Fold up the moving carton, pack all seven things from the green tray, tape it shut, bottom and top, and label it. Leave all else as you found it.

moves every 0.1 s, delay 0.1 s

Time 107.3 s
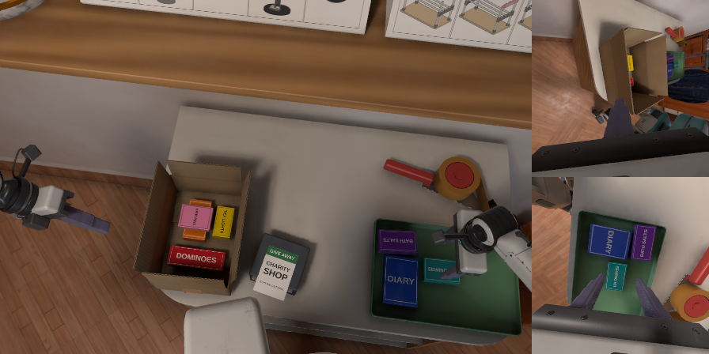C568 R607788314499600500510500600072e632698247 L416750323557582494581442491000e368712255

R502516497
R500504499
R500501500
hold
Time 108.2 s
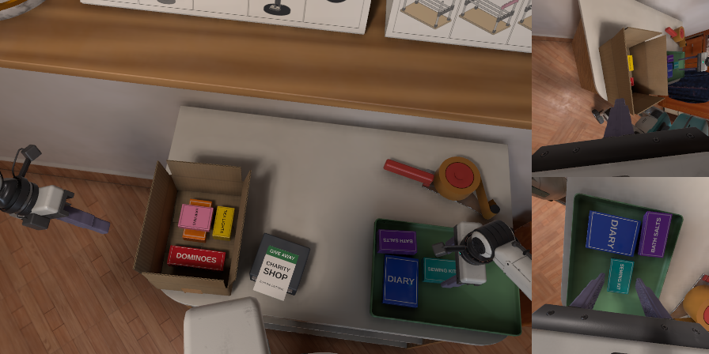C568 R610798312500600500509500600072e632698248 L416750323557582494581442491000e368712255

R500524500500500500496
R500517500
hold
hold
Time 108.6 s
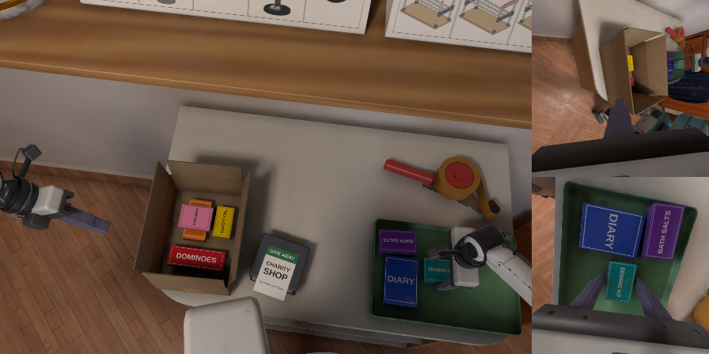C568 R610807312500600500509500600072e631700252 L416750323557582494581442491000e368712255

R500500500500500500496
hold
R500500500500500500496
hold
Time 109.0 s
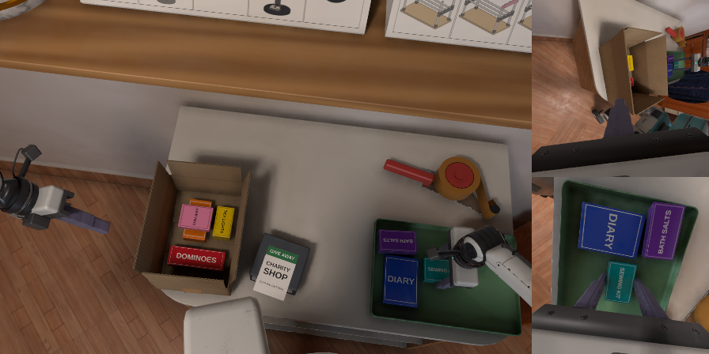C568 R610808312500600500509500600064e631700252 L416750323557582494581442491000e368712255

R500500500500500500496
hold
R500500500500500500496
hold
R500499500
R502483505
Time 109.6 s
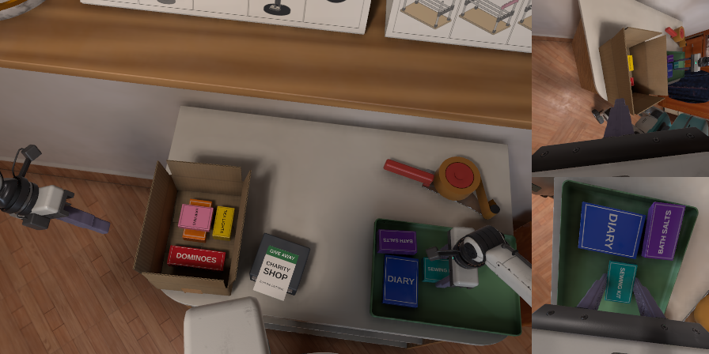C568 R610807312500600500509500600058e631700252 L416750323557582494581442491000e368712255

R503462512
R485454518
R460458524500501500500
R443463527
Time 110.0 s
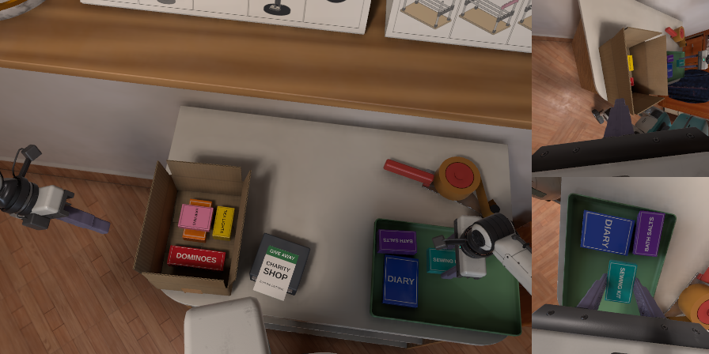C568 R608794317499600500510500600058e632699251 L416750323557582494581442491000e368712255

R436467528e489510546
R433469527e483505553 Le499498499
R433469527500501500500e476502556
R434468528e470501557
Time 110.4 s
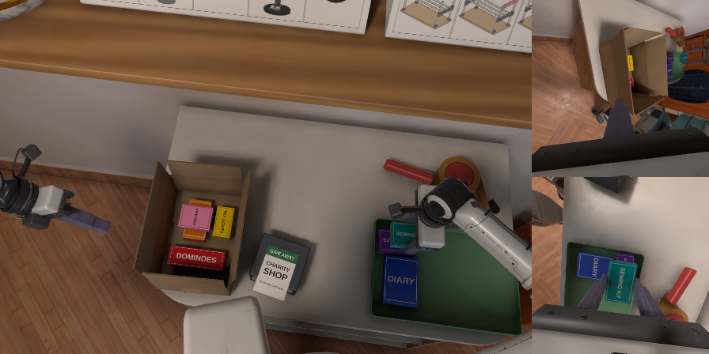C568 R581780328500600500510500599058e627703270 L416750323557582494581442491000e368712255

R433469527e464497556
R432470526e458495553
R431472523501501501500e453493549
R429476519e447491544
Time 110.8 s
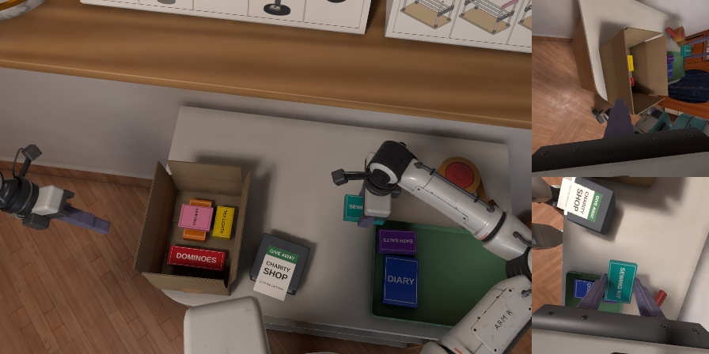C568 R552766340501600500512500599058e611702294 L416750323557582494581443491000e368711255

R426480515e441490540
R424485509e437491534
R423490504e436494527
R422494499e434495520 Le501501501
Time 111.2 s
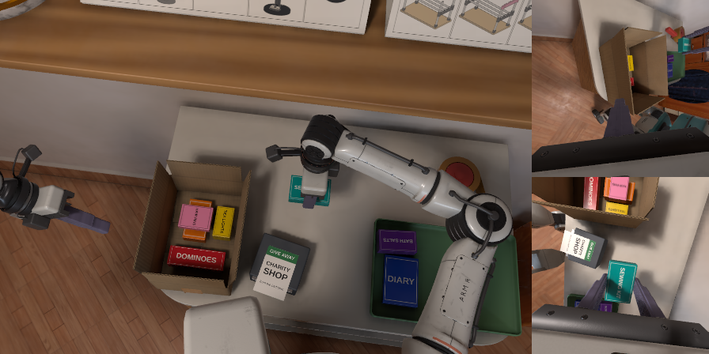C568 R520757347501600500513500599058e586698312 L416750323557582494581443491000e368712255

R421496497e430495514
R422499495e428496507
R422499495
R426511496501500501500
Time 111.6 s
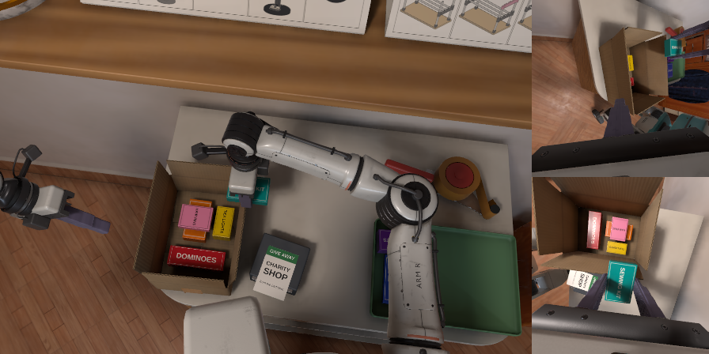C568 R486755346501600500513500599058e555695319 L416750323557582494581442491000e368712255

R432527496
R451545498
R472559500501500501500
R489568501e485532493
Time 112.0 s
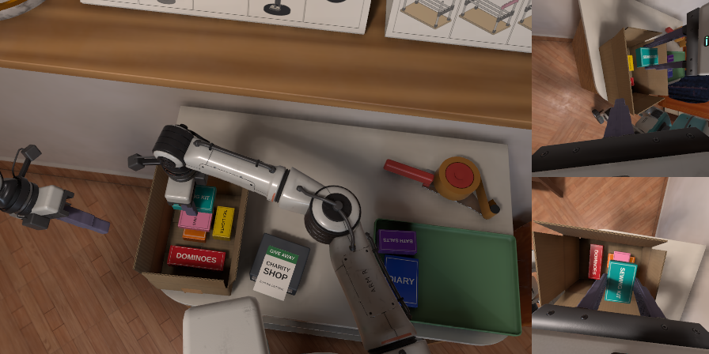C568 R458765344501600500513500599058e526700313 L416750323557582494581442491000e368712255

R497569501e494533493
R500552501e498527494
R501530501e498515496
R501513501
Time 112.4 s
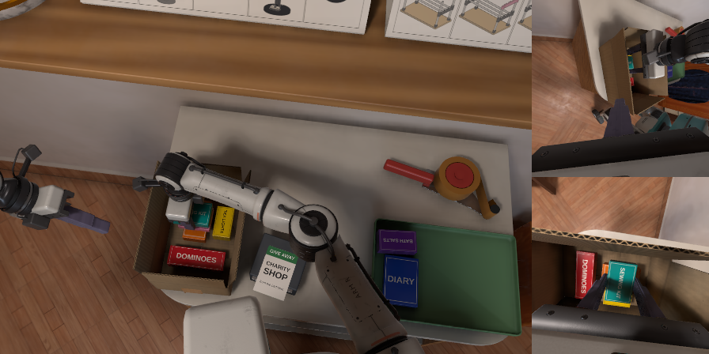C568 R455792344500600500513500599058e521714310 L416750323557582494581442491000e368712255

R501506500
R501504500
hold
hold
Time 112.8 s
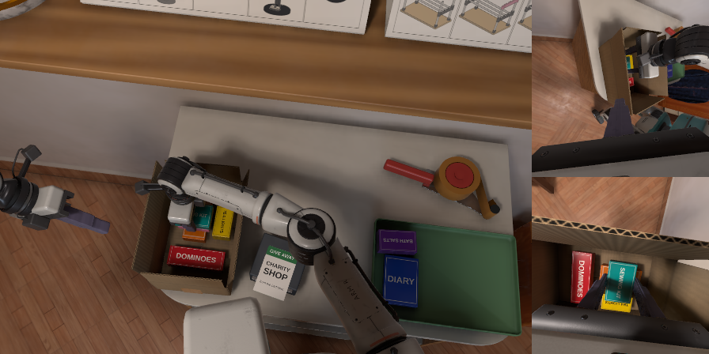C568 R455795344500600500513500599058e520715309 L416750323557582494581442491000e368712255

R501504500500500500510
R501504500500500500509
hold
hold
R501488501
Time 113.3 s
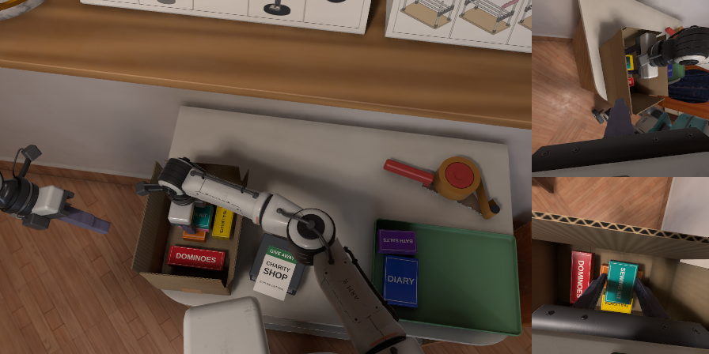C568 R455796344500600500513500599067e520716309 L416750323557582494581442491000e368712255

R500457500
R501432500
R503424499e507459508
R513431496499499500500e516462509
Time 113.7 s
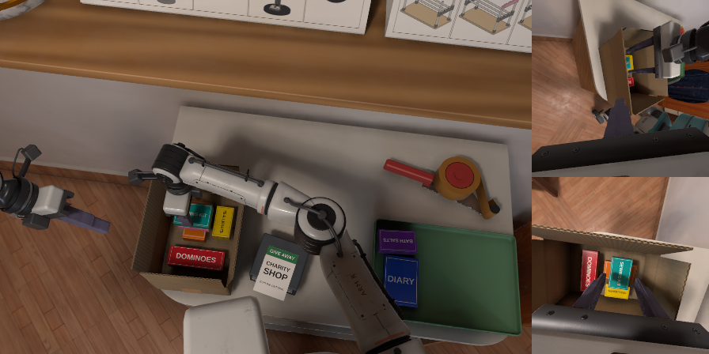C568 R455775344500600501513499599067e523708312 L416750323557582494581442491000e368712255

R532447490499495500500e538472514
R550464486499493500531
R564483482499491499500
R571498479499490499500
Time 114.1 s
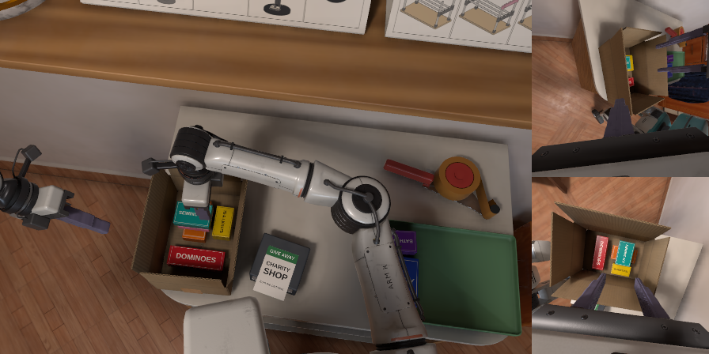C568 R471754340499600501505499600067e539695317 L416750323557582494581442491000e368712255

R574507478499490499500
R573510478499488499500e573508491
R567512480498483499500e566507485
R561514481498478499500e559509481
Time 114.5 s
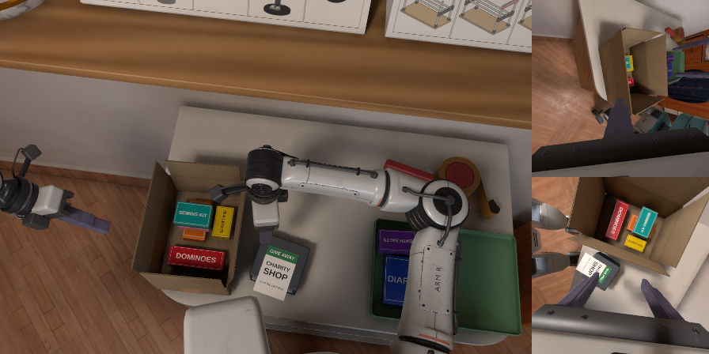C568 R502756331499600502488498599098e572697317 L416750323557582494581442491000e368712255

R557515482498475499500e554509477
R556515483499474499500e553507471
R555517484499474499500
R554517484499475499500
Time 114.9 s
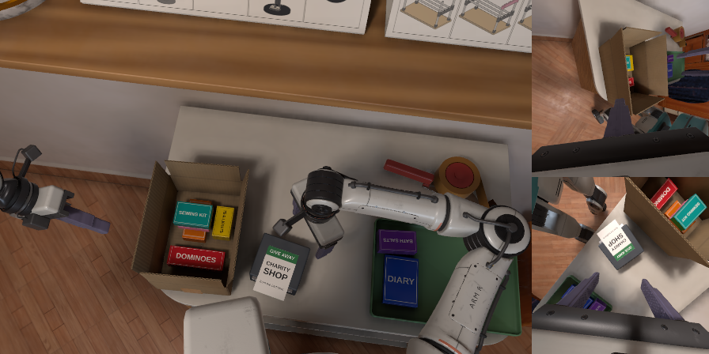C568 R527762323499600501452499588098e597701306 L416750323557582494581442491000e368712255

R554517484499475499500
R554516484500475499500
R554516484500475499500
R553517484499475499500
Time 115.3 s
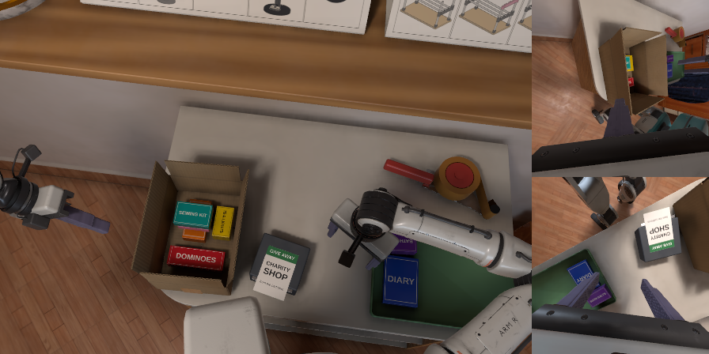C568 R550770316500600501423499564098e617703287 L416750323557582494581442491000e368712255

R553517484499474500500
R553516485500474500500
R551515485500475499500
R545513487500478499500
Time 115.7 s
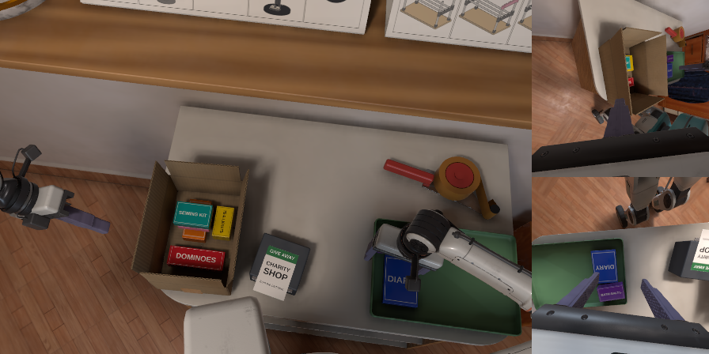C568 R574777309500600500405499531098e629702263 L416750323557582494581442491000e368712255

R529509492500486500500
R512504497
R503501499500499499500
hold
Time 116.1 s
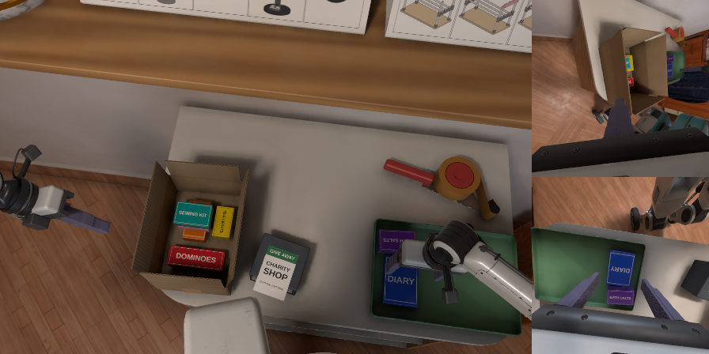C568 R584780306500600500401499514098e632699249 L416750323557582494581442491000e368712255

hold
hold
R500501500 L500499500
R500504500e500506500 Le500501501
R500509500e500511500 Le500505502
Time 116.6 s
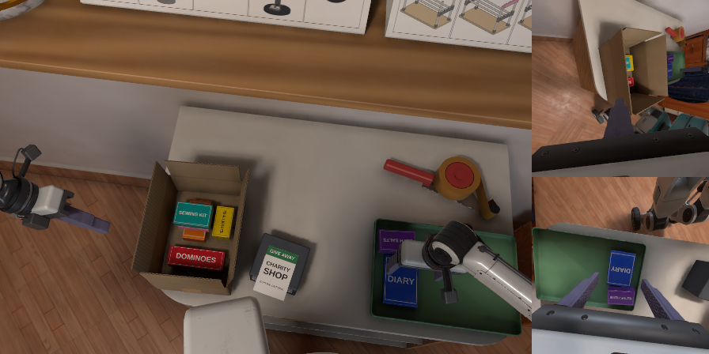C568 R584780306500600500401500514098e632699249 L416749323557582494581442491000e368712255

R500512501e500514500 Le501508503
R500515500e500516500 Le501510503
R500517500e500517500 Le501510504
R500519499e500518500 Le501511504
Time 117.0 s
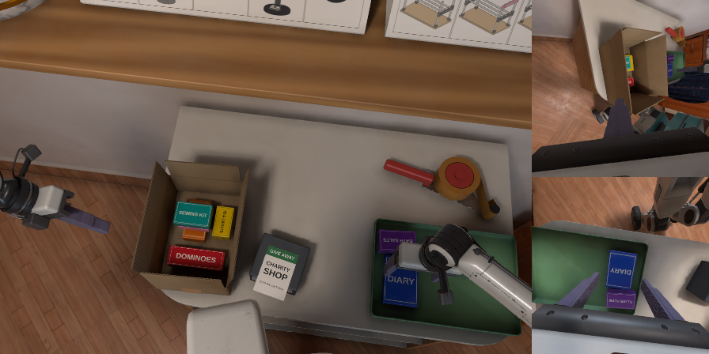C568 R584787306500600500401500514098e632704249 L416750323557582494581442491000e368715256

R500518500e500518500 Le501511504
R500517500e500519500 Le502511505
R500515500e500517500 Le501510504
R500512500e500513500 Le501508503
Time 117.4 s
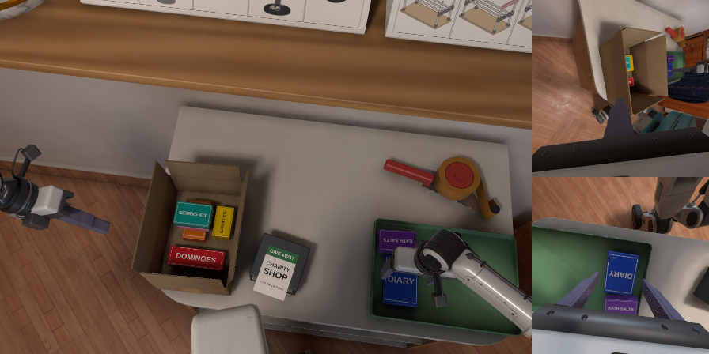C568 R584794306500600500401500514098e632713249 L416749323557582494581442491000e369720258

R500509499e500509500 L500501500
hold
hold
R500512500
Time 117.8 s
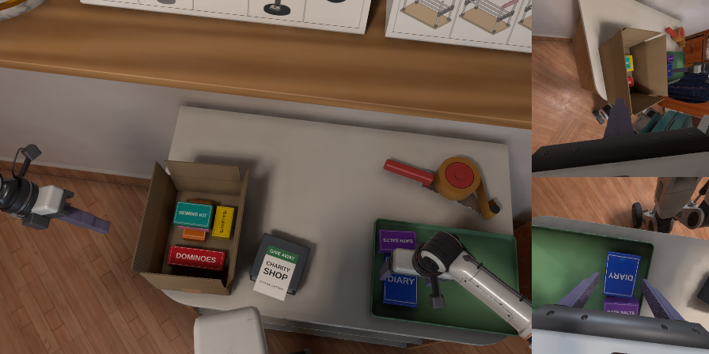C568 R584797306500600500401500514098e632717249 L416749323557582494581442491000e369723259

R500523500
R500524501 L500501500
R500519501500500501496
R500511500
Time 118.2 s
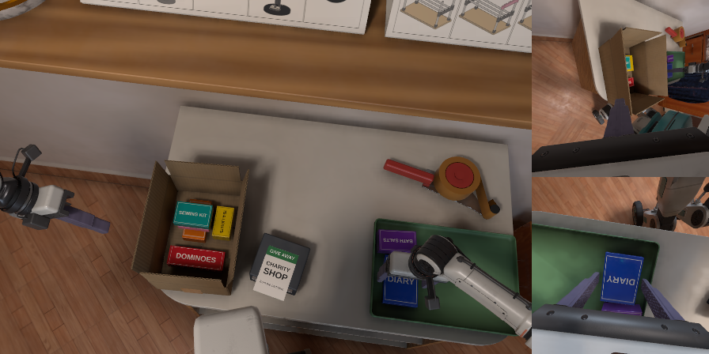C568 R584806306500600500401500514098e631717251 L416750323557582494581442491000e369723259

R500504499500500500500
hold
R500500500500500500496
hold
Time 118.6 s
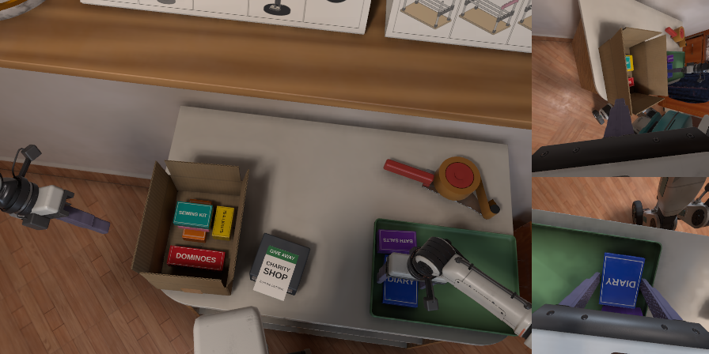C568 R584807306500600500401500514089e631717252 L416750323557582494581442491000e369723259

R501500500500500500496
hold
R500500500500500500496
hold
R500497501500500500496
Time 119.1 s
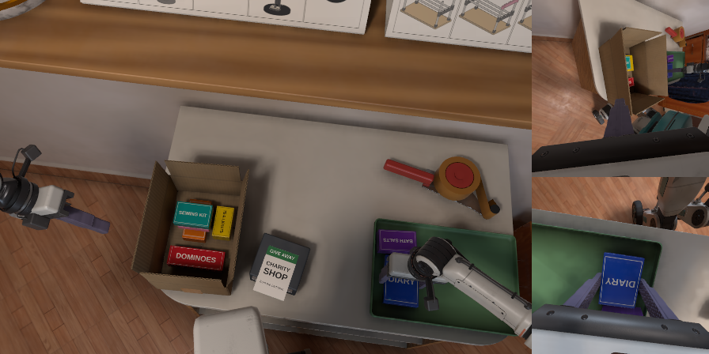C568 R584807306500600500401500514085e631717252 L416750323557582494581442491000e369723259

R501479507500502500500
R498460514500506499500
R479453520499517499500
R457455523499527499500
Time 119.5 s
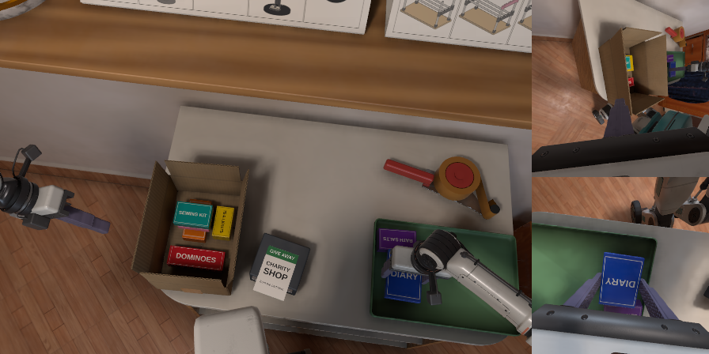C568 R584799309500600500402500518085e631717252 L416750323557582494581442491000e369723259

R443459523499531499500
R438462522499533499500e471499569
R437463522499534500500e463493568
R436463523499534500500e455488562 Le500501500
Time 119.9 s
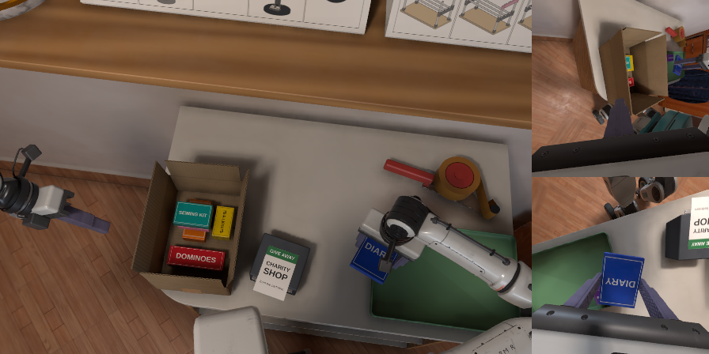C568 R562780319501600498419502558085e623719278 L416750323557582494581442491000e369722258

R435464522499534500500e449484556
R434464520499534499500
R431467515499535499500
R429472510500534500500
